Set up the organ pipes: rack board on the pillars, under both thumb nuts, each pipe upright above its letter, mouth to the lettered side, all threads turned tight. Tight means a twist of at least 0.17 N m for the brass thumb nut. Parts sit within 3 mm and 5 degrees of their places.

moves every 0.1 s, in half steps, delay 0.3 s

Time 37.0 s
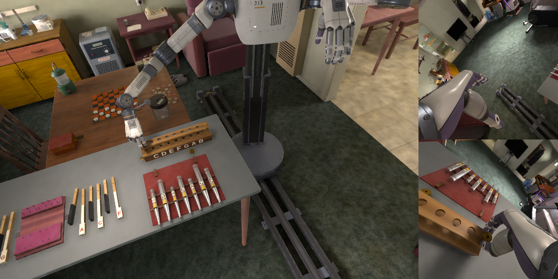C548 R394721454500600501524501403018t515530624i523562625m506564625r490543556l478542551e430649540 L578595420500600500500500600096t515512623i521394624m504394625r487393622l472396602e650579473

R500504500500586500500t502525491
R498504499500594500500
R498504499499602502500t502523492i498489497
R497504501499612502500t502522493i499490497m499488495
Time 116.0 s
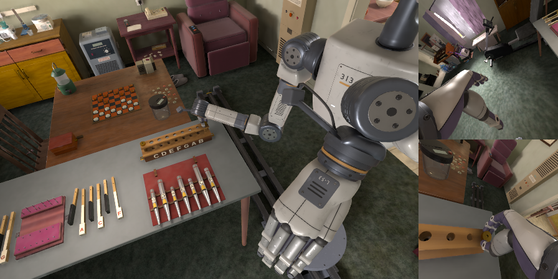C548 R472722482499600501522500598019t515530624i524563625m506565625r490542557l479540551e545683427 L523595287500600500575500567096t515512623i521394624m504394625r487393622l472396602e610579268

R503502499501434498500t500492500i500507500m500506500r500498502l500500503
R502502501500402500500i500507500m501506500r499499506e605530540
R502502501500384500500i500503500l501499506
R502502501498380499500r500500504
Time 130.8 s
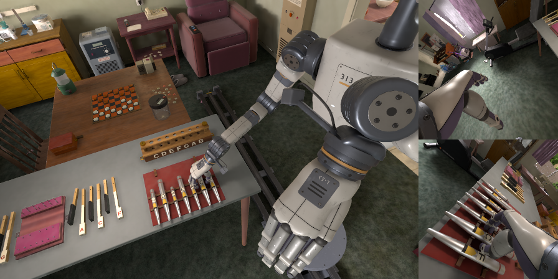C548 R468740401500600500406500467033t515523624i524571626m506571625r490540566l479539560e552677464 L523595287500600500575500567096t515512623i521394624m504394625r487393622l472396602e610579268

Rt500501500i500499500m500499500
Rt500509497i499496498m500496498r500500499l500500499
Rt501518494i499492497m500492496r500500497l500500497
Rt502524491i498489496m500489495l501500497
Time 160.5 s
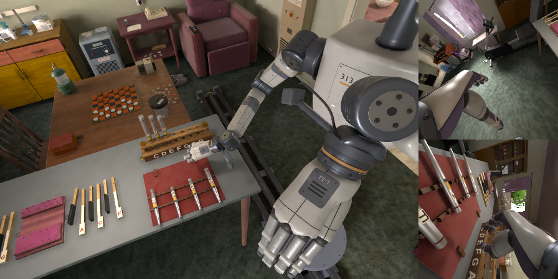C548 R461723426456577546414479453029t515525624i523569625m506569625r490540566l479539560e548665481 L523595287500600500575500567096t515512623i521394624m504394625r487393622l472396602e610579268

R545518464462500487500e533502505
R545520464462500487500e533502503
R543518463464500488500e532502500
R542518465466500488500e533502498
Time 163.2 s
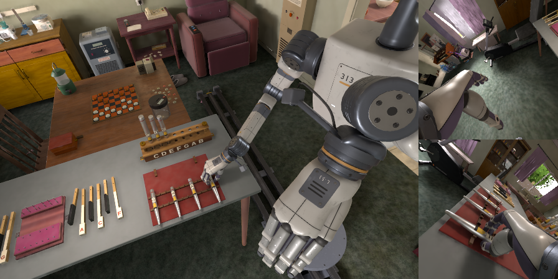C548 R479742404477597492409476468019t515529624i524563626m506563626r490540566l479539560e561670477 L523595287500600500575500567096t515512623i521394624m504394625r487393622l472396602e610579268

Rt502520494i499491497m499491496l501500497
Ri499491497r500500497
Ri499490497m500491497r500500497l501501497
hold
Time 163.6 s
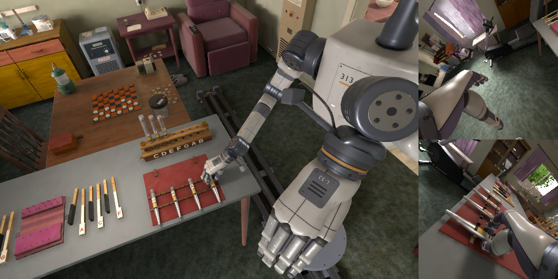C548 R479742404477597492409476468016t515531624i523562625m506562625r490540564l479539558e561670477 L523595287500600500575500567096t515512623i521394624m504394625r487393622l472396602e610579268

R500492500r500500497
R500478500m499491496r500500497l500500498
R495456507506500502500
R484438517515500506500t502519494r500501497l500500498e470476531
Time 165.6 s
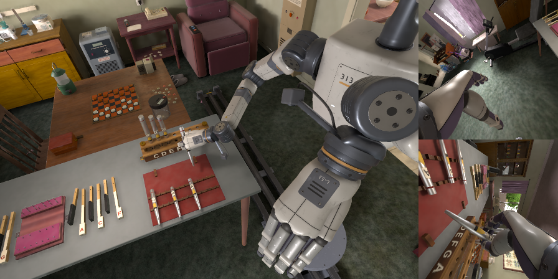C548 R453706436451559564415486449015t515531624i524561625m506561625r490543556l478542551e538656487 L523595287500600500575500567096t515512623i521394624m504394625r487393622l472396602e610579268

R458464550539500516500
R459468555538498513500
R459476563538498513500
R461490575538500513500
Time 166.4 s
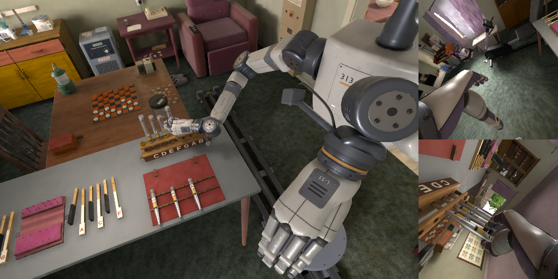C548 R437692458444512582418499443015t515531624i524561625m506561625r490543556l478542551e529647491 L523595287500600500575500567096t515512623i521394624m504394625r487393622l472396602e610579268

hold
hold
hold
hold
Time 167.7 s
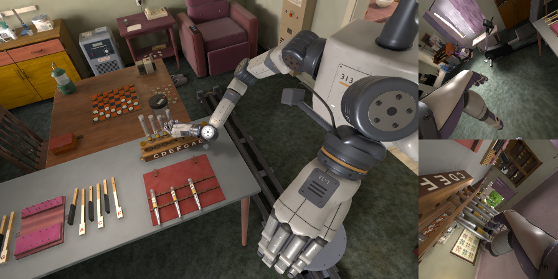C548 R434703467445500583417501445015t515531624i524561625m506561625r490543556l478542551e529653485 L523595287500600500575500567096t515512623i521394624m504394625r487393622l472396602e610579268

hold
R500500500
hold
hold
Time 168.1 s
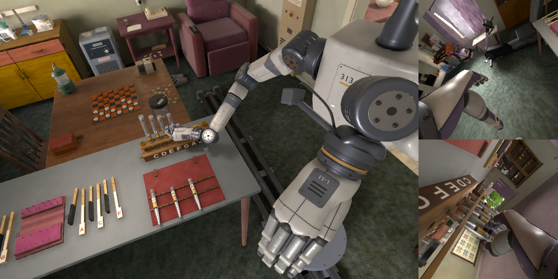C548 R434709467445500583417501445015t515531624i524561625m506561625r490543556l478542551e530656483 L523595287500600500575500567096t515512623i521394624m504394625r487393622l472396602e610579268

R500500500t500510497i499495498m500496498
R500502500t500499500i500499500m500499500
Rt500498500i500502500m500502500
Rt500497500i500504500m500504500
Rt500498500
hold
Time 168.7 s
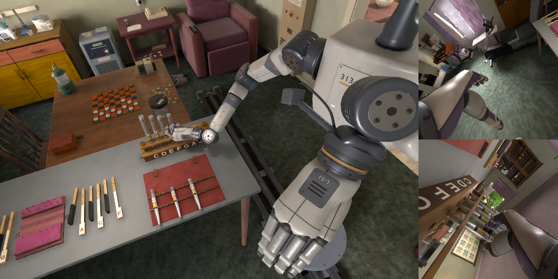C548 R434709467445501583417501445018t515529624i524562625m506562625r490543556l478542551e530656483 L523595287500600500575500567096t515512623i521394624m504394625r487393622l472396602e610579268

Ri500502500m500502500r500499502l500499501
R503500499r500498506l500498505
R511500489r500499505l500498504
R518500473498500499500r500499503l501499506
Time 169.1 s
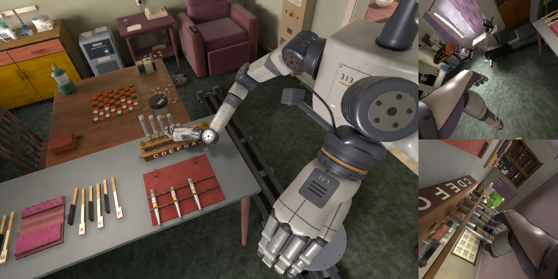C548 R434709467445501583417501445023t515527624i524565625m506566625r490543556l478542551e530656483 L523595287500600500575500567096t515512623i521394624m504394625r487393622l472396602e610579268

R524502445493500497500r500498504
R524506425485502494500l501500504
R509510419473502491500l500500502
R490512423466502488500t500499500i500502500m500501500r500500502
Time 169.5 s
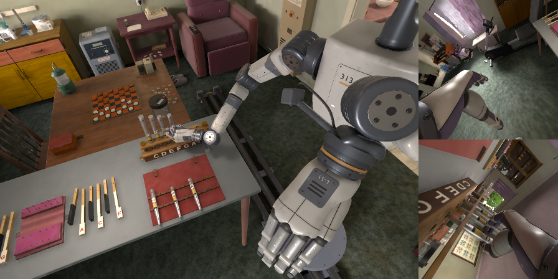C548 R436709463444502583417501444025t515527624i524567625m506567625r490541561l478539556e531657483 L523595287500600500575500567096t515512623i521394624m504394625r487393622l472396602e610579268

R479514429460502486500l500500501e487516469
R478516431460500486500m500501500r500501501e485514468
R477516433460500486500t500499500r500501501e485514468
R480516432460502486500
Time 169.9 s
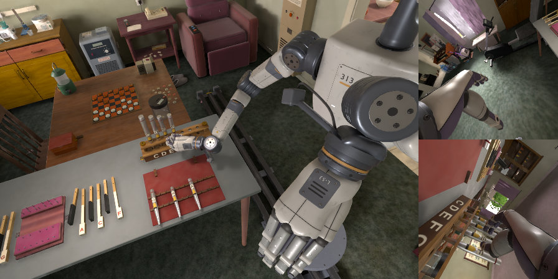C548 R437712448446521582416496446026t515526624i524567625m506567625r490539565l479539559e532662477 L523595287500600500575500567096t515512623i521394624m504394625r487393622l472396602e610579268

R477516433458502485500
R478516431460502486500
R477516433460500486500
R477516433460500486500
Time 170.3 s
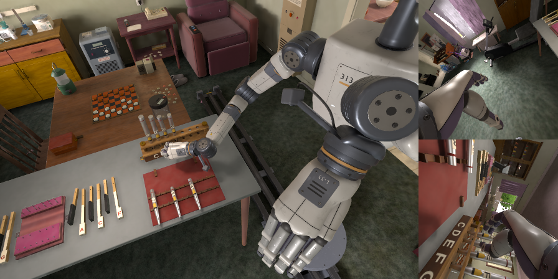C548 R433716436450544574415490449028t515526624i524568625m506568625r490540566l479539560e529665470 L523595287500600500575500567096t515512623i521394624m504394625r487393622l472396602e610579268

R479516435460502486500
R479518433461502484500
R479518435461502484500
R477518435460500486500
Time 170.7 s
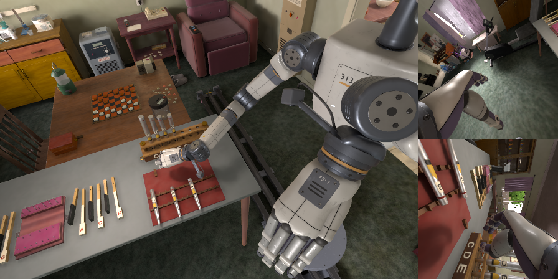C548 R428721420457570557413484454028t515525624i524568625m506568625r490540566l479539560e526668463 L523595287500600500575500567096t515512623i521394624m504394625r487393622l472396602e610579268

R477518435458500485500
R479520435458502485500
R479518435460502486500
R479520435460502486500
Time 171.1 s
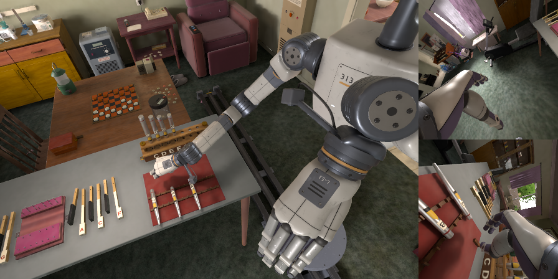C548 R424725406465587536411481459028t515525624i524568625m506568625r490540566l479539560e523670454 L523595287500600500575500567096t515512623i521394624m504394625r487393622l472396602e610579268

R478518437462502487500
R480518442464502488500
R486514455473500491500
R490508472481500494500
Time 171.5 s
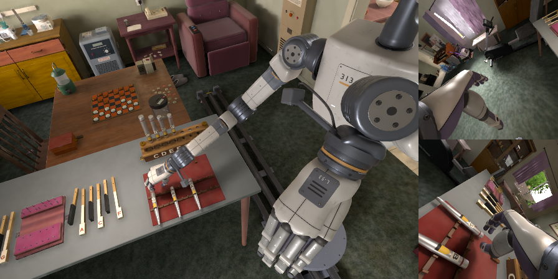C548 R420729392475596511408480466028t515525624i524568625m506568625r490540566l479539560e519670446 L523595287500600500575500567096t515512623i521394624m504394625r487393622l472396602e610579268

R494504487
hold
hold
hold
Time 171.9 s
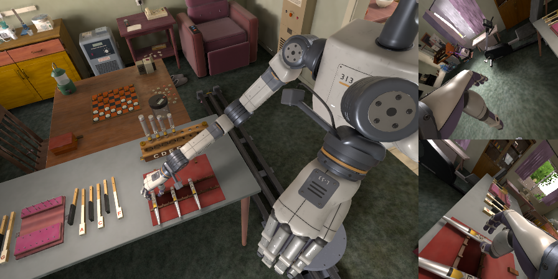C548 R417732383480598494407479470028t515525624i524568625m506568625r490540566l479539560e515669439 L523595287500600500575500567096t515512623i521394624m504394625r487393622l472396602e610579268

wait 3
R498510499500498500500
R494522498500496500500
R491536496
R489544496500496500500
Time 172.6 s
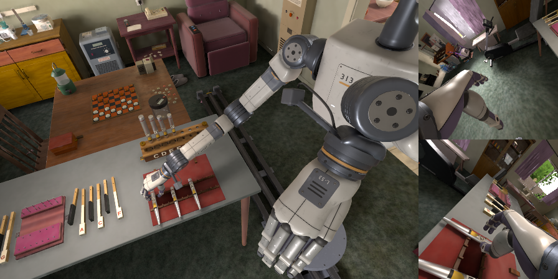C548 R417732383480598494407479470028t515525624i524568625m506568625r490540566l479539560e515669439 L523595287500600500575500567096t515512623i521394624m504394625r487393622l472396602e610579268

R491540496
R492528499t500505500i499494500m500495500
R496514499i499490500
R500508500i500495500m500495500
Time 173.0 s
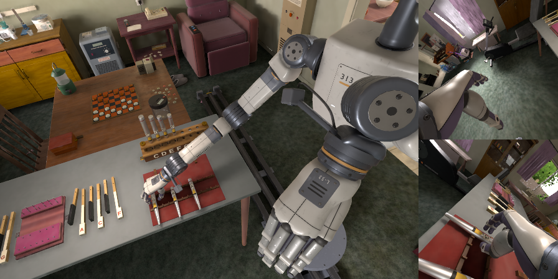C548 R415740382481598493408480468028t515525624i524568625m506568625r490540566l479539560e513668434 L523595287500600500575500567096t515512623i521394624m504394625r487393622l472396602e610579268

Rt500504500i500495500m500495500
Rt500502499i500498499m500499499
Rt501509497i499494498m500496498r500500498l500500498
Rt502516495i498491497m499493497r500500497
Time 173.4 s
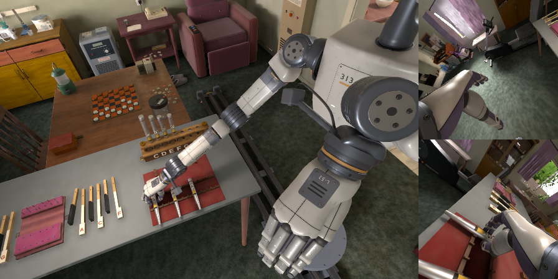C548 R414742382481598493408479468018t515529624i524562626m506563625r490540566l479539560e511667431 L523595287500600500575500567096t515512623i521394624m504394625r487393622l472396602e610579268

Rt502519494i498490497m499492497l501500497
Rr500500497
Ri499490497m500492497r500500497l501501497
hold
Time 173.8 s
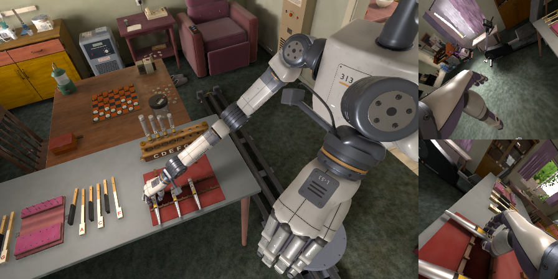C548 R414743382481598493408479468014t515531624i523561625m506561625r490540564l478539558e511667431 L523595287500600500575500567096t515512623i521394624m504394625r487393622l472396602e610579268

Rr500500497l500500498
R500492500r500500497l500500498
R500478500
R504458510506500502500r499501498l500501498
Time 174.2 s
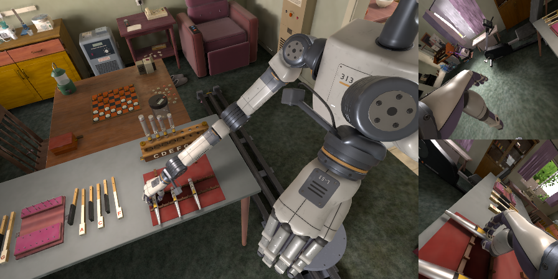C548 R414742382481598493408479468014t515532624i524560625m506561625r491540561l479540555e511667431 L523595287500600500575500567096t515512623i521394624m504394625r487393622l472396602e610579268

R515438528515498506500e518506563
R524432548523498512500e526508580
R531442562531496515500r500501499l500501498e530506581
R536456571535496516500e532504575
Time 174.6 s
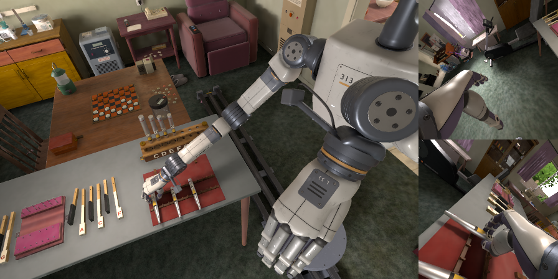C548 R415737383480598496408479467014t515532624i524560625m506561625r490541558l479541553e512667434 L523595287500600500575500567096t515512623i521394624m504394625r487393622l472396602e610579268

R536458572539496516500
R536458572539496516500i498490496r500501499
R536460572538496518500
R536462572536496517500
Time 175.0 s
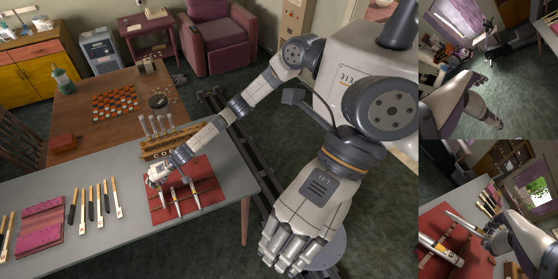C548 R421725396470594516411478460014t515532624i524560625m506561625r490542557l478542551e518669450 L523595287500600500575500567096t515512623i521394624m504394625r487393622l472396602e610579268

R537460573536496517500
R536460572539496516500
R537462575539496516500
R535462574539496516500
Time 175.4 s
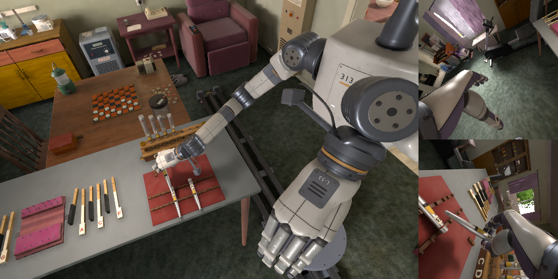C548 R428717412458583538415479452014t515531624i523560625m506561625r490542556l478542551e524667463 L523595287500600500575500567096t515512623i521394624m504394625r487393622l472396602e610579268

R537462575538496518500e518462561
R535462574538498518500
R537462575538498518500
R535462574537496515500
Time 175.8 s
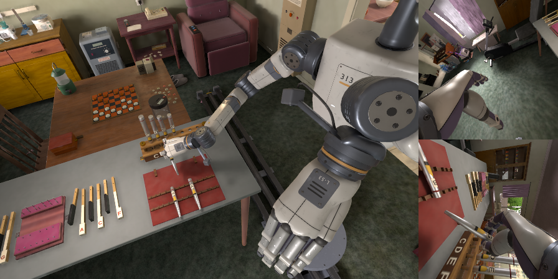C548 R435708427449565556418484444014t515531624i523560625m506561625r490542556l478542551e529662476 L523595287500600500575500567096t515512623i521394624m504394625r487393622l472396602e610579268

R534462576539496516500
R531464577538496518500e514448551
R527470582538498518500e512446546
R515478586536498517500
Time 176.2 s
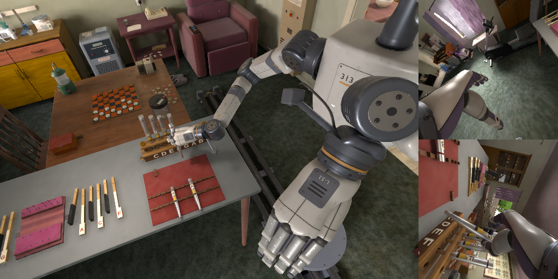C548 R442699443441542569422490439014t515532624i523560625m506561625r490542556l478542551e533653487 L523595287500600500575500567096t515512623i521394624m504394625r487393622l472396602e610579268

R500490591537498515500
R489500582532498513500
R484506561522498509500
R488506534510498506500
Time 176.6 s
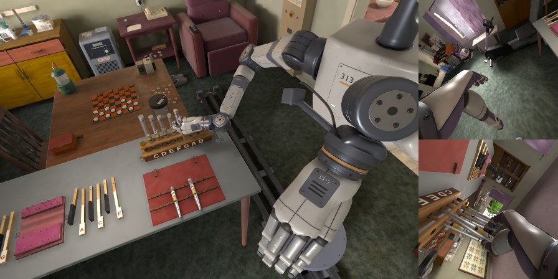C548 R446693460436516575424497435014t515532624i523560625m506561625r490542556l478542551e536642497 L523595287500600500575500567096t515512623i521394624m504394625r487393622l472396602e610579268

R494504515
R499502502502500501500
hold
R501500498
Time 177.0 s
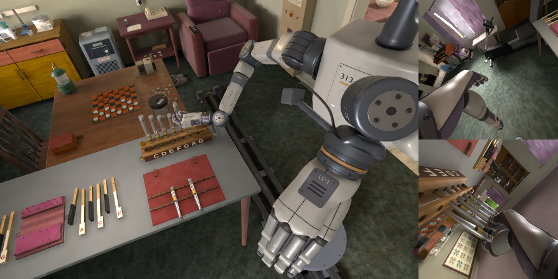C548 R444693470434502575425501434014t515532624i523560625m506561625r490542556l478542551e536639499 L523595287500600500575500567096t515512623i521394624m504394625r487393622l472396602e610579268

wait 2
R499510502499502502500
R498518499499504502500
R500524500
R500522500497502501500
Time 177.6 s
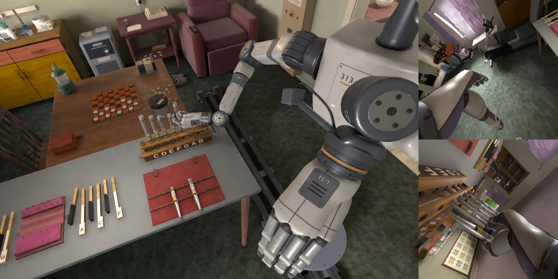C548 R444693470434501575425502434014t515532624i523560625m506561625r490542556l478542551e536639499 L523595287500600500575500567096t515512623i521394624m504394625r487393622l472396602e610579268

hold
R500504500
hold
hold
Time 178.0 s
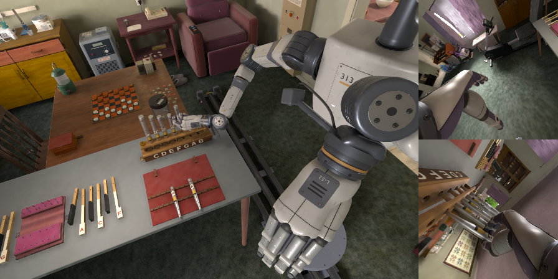C548 R444697471435501576424500435014t515532624i523560625m506561625r490542556l478542551e537643497 L523595287500600500575500567096t515512623i521394624m504394625r487393622l472396602e610579268

R500510500
R500520500
R501536498
R501542498
R500540500
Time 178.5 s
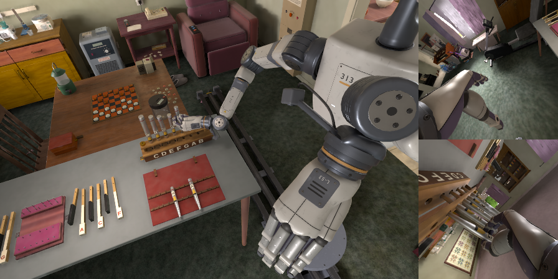C548 R444699471435502576424500435014t515532624i523560625m506561625r490542556l478542551e538644496 L523595287500600500575500567096t515512623i521394624m504394625r487393622l472396602e610579268

R500530500e496516488
R500522500
R500518500
hold
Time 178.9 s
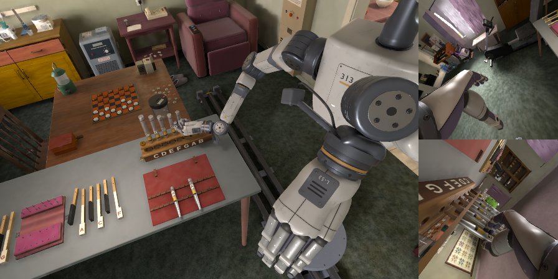C548 R444706471436501576424500436014t515532624i523560625m506561625r490542556l478542551e539650493 L523595287500600500575500567096t515512623i521394624m504394625r487393622l472396602e610579268

hold
R500500500
hold
hold
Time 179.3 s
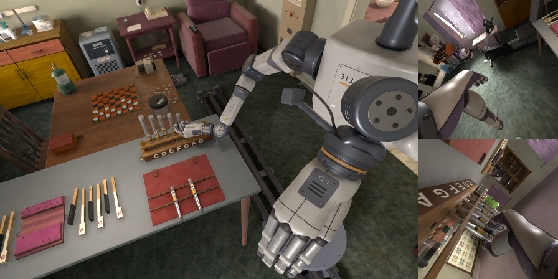C548 R444710470435502576424500435014t515532624i523560625m506560625r490542556l478542551e538652491 L523595287500600500575500567096t515512623i521394624m504394625r487393622l472396602e610579268

Rt500509498i499495499m500496499
R500502500t501500500i500499500m500499500
Rt500498500i500502500m500502500
Rt500497500i500503500m500503500
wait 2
Rt500501500i500502500m500502500r500500503l500499503
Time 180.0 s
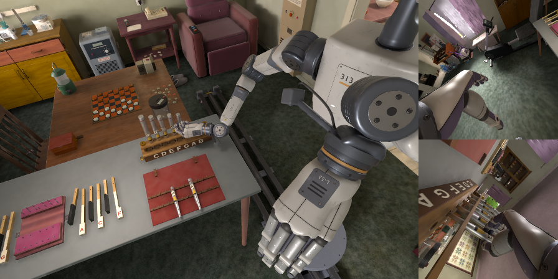C548 R444710470435502576424500435018t515529624i524562625m506562625r490542556l478542551e538652491 L523595287500600500575500567096t515512623i521394624m504394625r487393622l472396602e610579268

R503500499t500501500r500499504
R510500491t500500501i500502500r500497504l501498506
R520500478t500499500m500501500r500499505l500499503
R532502457496500499500
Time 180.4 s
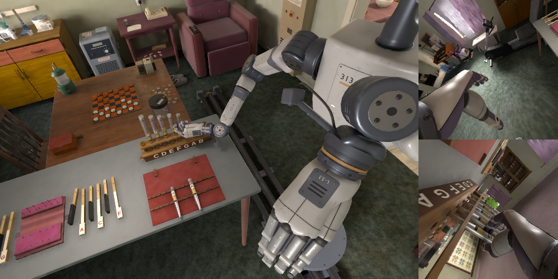C548 R444710470435502576424500435021t515528624i523564625m506565625r490542558l478541552e538652491 L523595287500600500575500567096t515512623i521394624m504394625r487393622l472396602e610579268

R540504438489502496500r500500504l500500502
R533508434478502489500r500500502
R519510437471504486500t500498500i500502500m500502500r500500502
R508512443465504484500r500500502l500500502
